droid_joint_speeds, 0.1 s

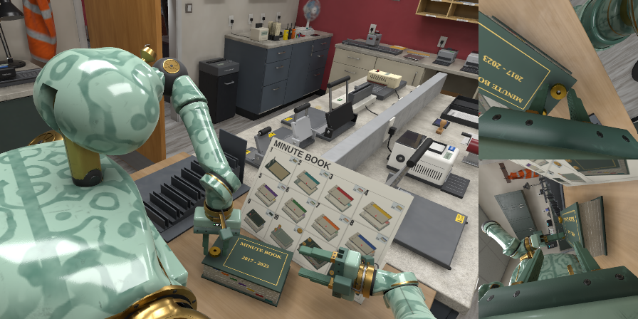R joints 85 32 -111 62 -31 97 -57, 475 -92 118, -42 89 -16, 8 -14 -99, 60. L joints 121 18 -129 125 -100 61 -47, 340 85 80, -1 0 -100, -80 59 1, 37. Torso joints 368. Base. Camera -22 -406 715, 55 66 -51, 79 -60 8

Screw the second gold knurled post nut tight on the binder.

[0.00, 0.00, 0.00, 0.00, 0.00, 0.00, 0.00, 0.46, -0.11, 0.09, 0.13, 0.03, -0.18, 0.21, 2.20, 0.67, 0.000, 0.000, 0.000, 0.00]
